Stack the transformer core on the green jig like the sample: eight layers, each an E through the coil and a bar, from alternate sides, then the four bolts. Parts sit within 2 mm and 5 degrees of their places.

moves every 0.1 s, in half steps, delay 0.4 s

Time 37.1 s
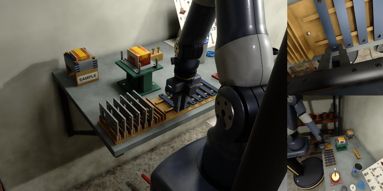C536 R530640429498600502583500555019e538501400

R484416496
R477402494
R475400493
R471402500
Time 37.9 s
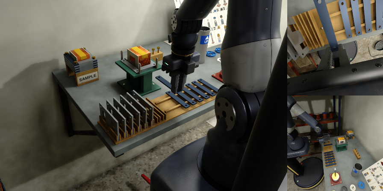C536 R525617428498600502583500556018e543491377

R423496570
R427508571
R431516570
R445522562
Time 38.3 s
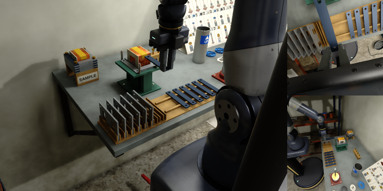C536 R514601433498600502583500556018e542489371

R465526544
R483520526
hold
R501500502
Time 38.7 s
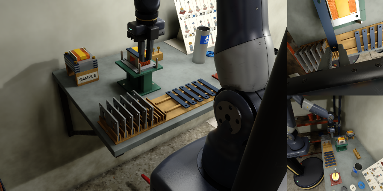C536 R498602449498600501583501556018e533495386

hold
hold
hold
hold
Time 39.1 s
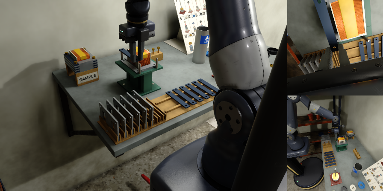C536 R492606455498600502583501556018e528499393

R504498499
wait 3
R503506503
R504516507500498500500
R502536508499498498500
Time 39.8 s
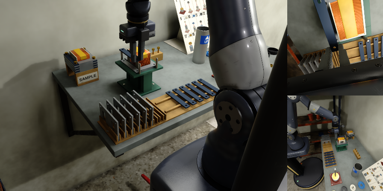C536 R493606455498600502583501556018e528499393

R501552502498500499500
R500542500498500499500
R502522499498500499500
R504508501
R504502501500500500510
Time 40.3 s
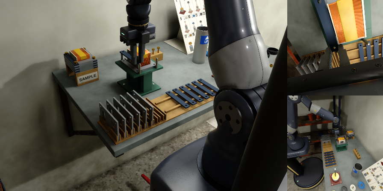C536 R493610457498600501583500556018e527501396

R504498501500500500505
R502498499
hold
hold
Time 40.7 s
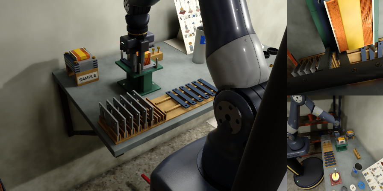C536 R493617457500600499583501556018e525504399

hold
R501478498
R505458494
R513444482500502500500
R523446464500502500493
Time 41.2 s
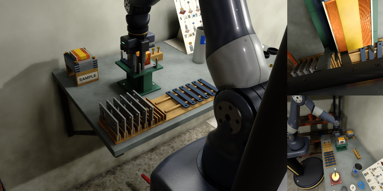C536 R493617457500600499583501556023e525504400

R523468437
R520498417
R511520409
R505528411
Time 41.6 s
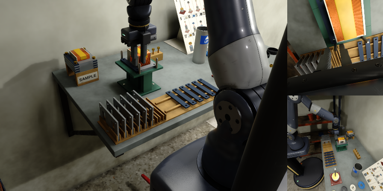C536 R495608454500600499583501556023e528500395

R502534414
R500540423
R500540450
R502536479
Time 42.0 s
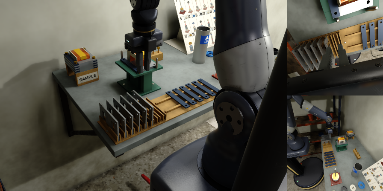C536 R498608437500600500583500556016e532494383

R503520495
hold
hold
R500500500
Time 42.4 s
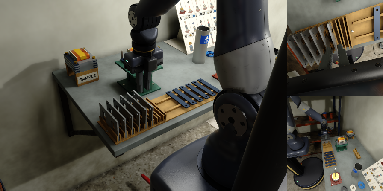C536 R498617423500600500583500556016e532493379

hold
R500508500
R500524500
R500534500
R499536498
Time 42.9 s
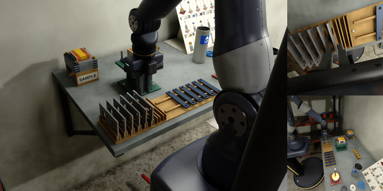C536 R498618423500600500583500556016e531493380

R499526498
hold
R502500499
R502498499500500500484
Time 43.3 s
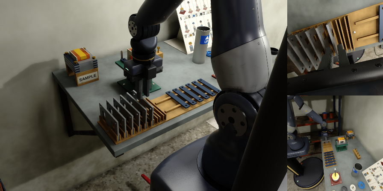C536 R498623423500600499583500556016e528495384

hold
hold
hold
hold
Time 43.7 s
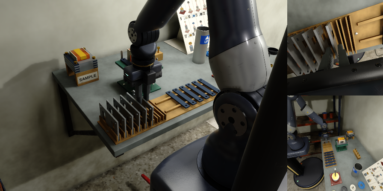C536 R498626423500600499583500556016e526496386

hold
R502498499
R502484499
R502468499
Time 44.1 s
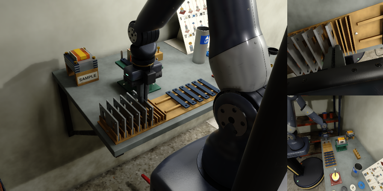C536 R498626423500600499583500556005e526496386

R502446499
R502432501501500498500
R501438504507500488500
R498454507516500477500
R496460509520498469500
R495460512520498469500
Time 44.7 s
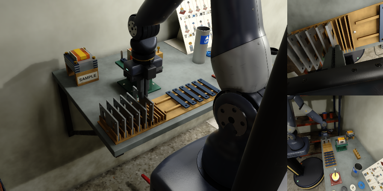C536 R498620423500600499583500556005e529494381

R494466514521500471500
R490472517521500471500
R485478521520498469500
R480484525520498469500
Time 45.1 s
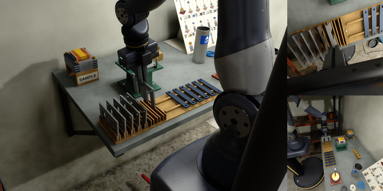C536 R498609424516598509581482555005e531492374

R477490528521500471500
R473492529521500471500
R473492529521500471500
R473492529521500471500
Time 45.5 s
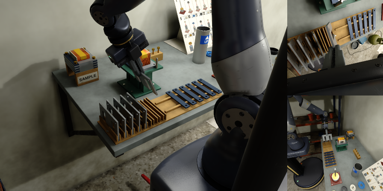C536 R495603428537590524574456551005e524494375

R473492529521500471500
R474492531522498469500
R474494531522498469500
R474496531521500471500
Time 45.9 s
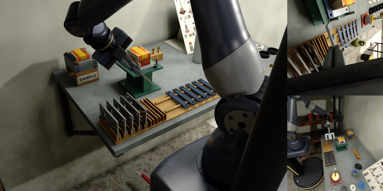C536 R489601434556575536561433543005e510500379

R476500532521500471500
R479506535521500471500
R480514537520498469500
R481520541520498469500
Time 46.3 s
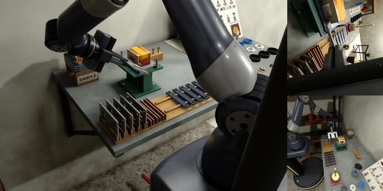C536 R483600441570553547543415531005e497511383

R481522543521500471500
R484520538521500473500
R489516528517498478500
R494510521510498485500
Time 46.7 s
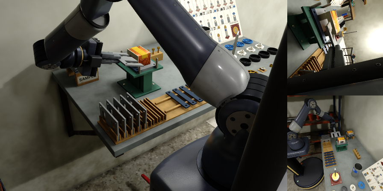C536 R478602448579529553523404518005e485525388

R499502511506500492500
R501500502
hold
hold
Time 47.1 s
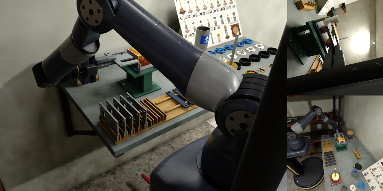C536 R474607457582505556503400504005e477542394

R507502502
R511508503501500498500
R511518503
R506528500
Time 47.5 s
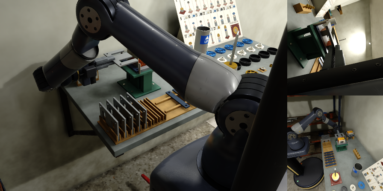C536 R473608458583500556500400501005e476546396

R504534499
R504530501
R510518505
R517504510
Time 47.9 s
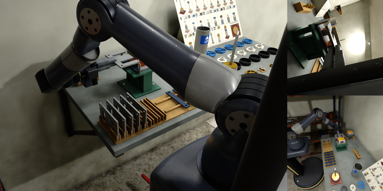C536 R474610459583500556499400501005e476547396

R525500514
R530498518
R525498516
R518498511
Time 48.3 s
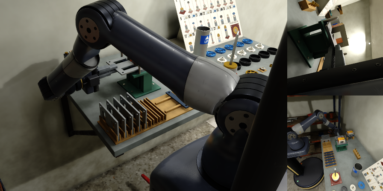C536 R475616459583499556499400501005e475552398

R509500504
R504498501
hold
hold
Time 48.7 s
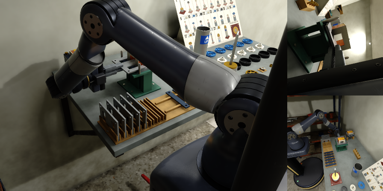C536 R480617463583500556499400501005e477550401

R504498499500500500510
R504498499500500500508
hold
R502500499
R494500495
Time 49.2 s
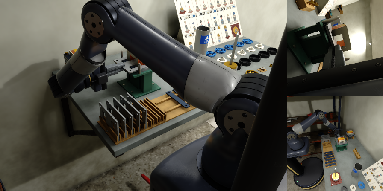C536 R481617463583500556499400501005e477550401

R483498486
R481494485
R491484492
R507482504
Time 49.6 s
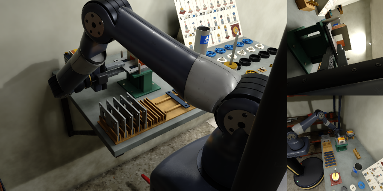C536 R481617463583500556499400501013e477550401

R522488512
R530496518
R533498520
R528498517
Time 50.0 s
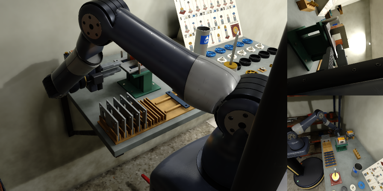C536 R478615461583500556499400501013e476551399

R520498513
R512498507
R507500502
hold
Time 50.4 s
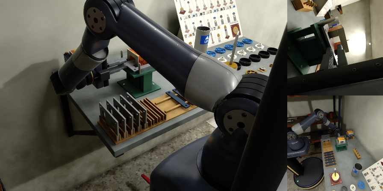C536 R483614465583500556499400501013e479548401

hold
R490490486495500506500
R476478474491500513500
R478470467487500520500
R492470471481500526517
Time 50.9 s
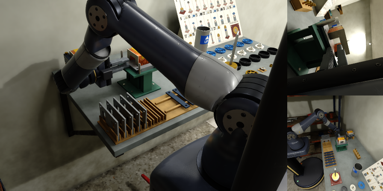C536 R485614466583500556499400501012e480547403

R508476471478500531500
R524486468478500533500
R535494463478500533500
R543500460478502531500
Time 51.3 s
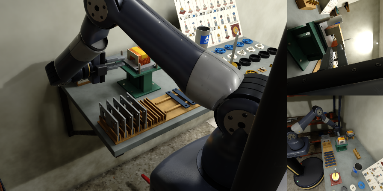C536 R481610461582513556510401509013e480541398

R544502458478502531500
R544502458476500532500
R542502459478500531500
R545504460478502533500
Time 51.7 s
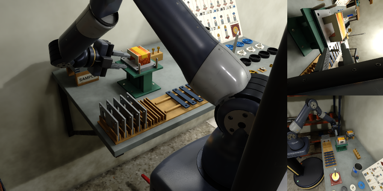C536 R486607454575541552533409524030e489523393

R548510463478502533500
R551516468478500531500
R557524475478500531500
R561532482478500533500
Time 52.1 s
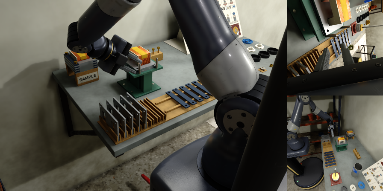C536 R495608445563565542553424538030e503508387

R565538487478500533500
R569542488480500533500
R570544490480500533500
R570544490480500533500
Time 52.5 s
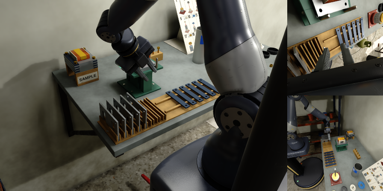C536 R506613438544585530570447548030e518498383

R568542491478500533500
R564538492480500531500
R552532493484500525500
R536520494490498517500
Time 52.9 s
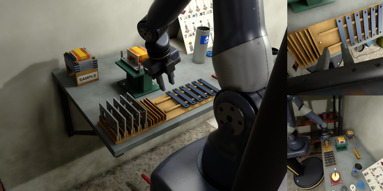C536 R520622436521596516580474554030e531495385

R517510495
R506502498499500502500
hold
hold
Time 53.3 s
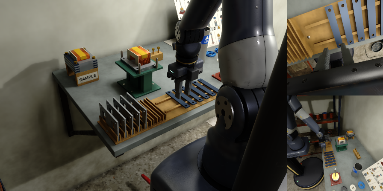C536 R533629435500600504583498555030e541496392

hold
hold
R499500498
R498502499
hold
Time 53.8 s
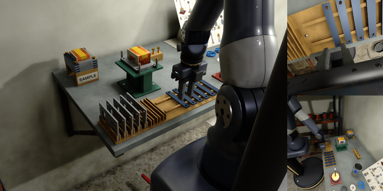C536 R534630434498600502583501555030e543497393

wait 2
R506512498500500500495
R510524499
R514534498
R513536496
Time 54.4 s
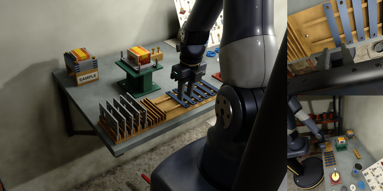C536 R534630434498600502583501555030e543497394

R510530497
R504520499
R500510500
hold
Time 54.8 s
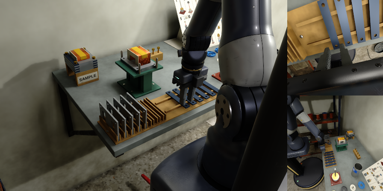C536 R536636434498600502583501555025e543499398

hold
R500498500500498500475
hold
R500500500500500500500
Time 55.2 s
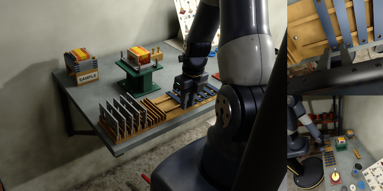C536 R537640434498600502583501555025e543502403

hold
R502496499
R502478499
R500454500
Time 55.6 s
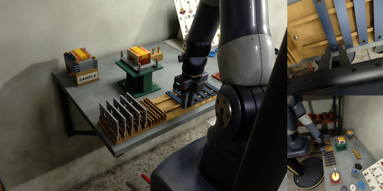C536 R537640434498600502583501556019e543502403

R496428501
R495408504
R493400506
R492400509
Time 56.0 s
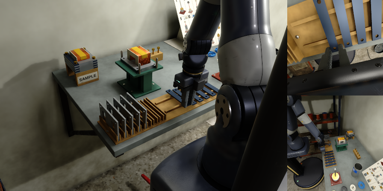C536 R537637434498600502583501556018e543501401

R484404517
R475412530
R461438553
R450466571
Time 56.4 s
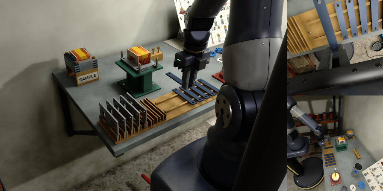C536 R535617435498600502583501556018e545492384

R442490579
R441502582
R444514579
R447522574
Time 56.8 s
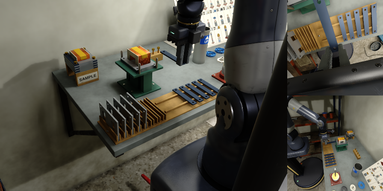C536 R528601444498600502583501556018e546490376

R460524555
R475522534
R489514514
R499504502
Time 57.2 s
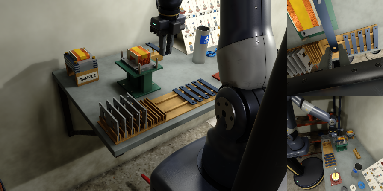C536 R516602461498600501583501556018e539496390

hold
hold
hold
hold
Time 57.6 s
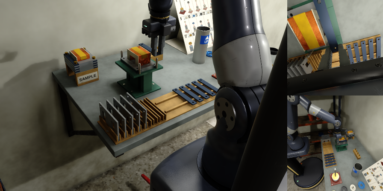C536 R511607468498600502583501556018e535501399

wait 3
R498504499
R492512500
R494530502498500499500
R498542501
R499536498498500499500
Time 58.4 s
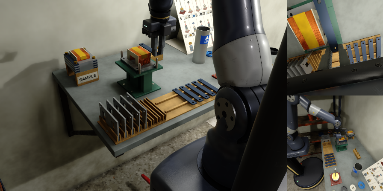C536 R511607468498600502583501556018e535501399

R499520498498500499500
R499506498
R499502496499500498510
R499498496500500500505
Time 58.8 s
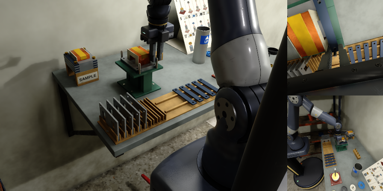C536 R510614468499600500583501556018e533503403

hold
R502498499500500500500
hold
hold
